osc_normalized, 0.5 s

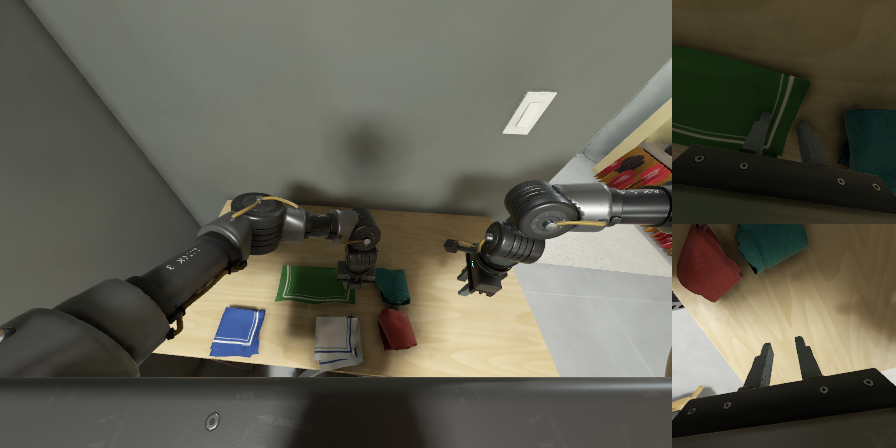R 364 -340 932, 0 0 -100, 97 -26 0, 31. L 422 -55 793, 0 3 -100, -6 -100 -3, 38. Base. Head 0 52. Camera 125 0 1503, 61 0 -79, 0 -100 0

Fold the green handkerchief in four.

[-0.002, 0.000, 0.000, 0.000, 0.000, 0.000, 0.43, 0.003, 0.034, -0.007, -0.003, -0.001, 0.005, 0.65, 0.000, 0.000, 0.000, 0.000, 0.000]
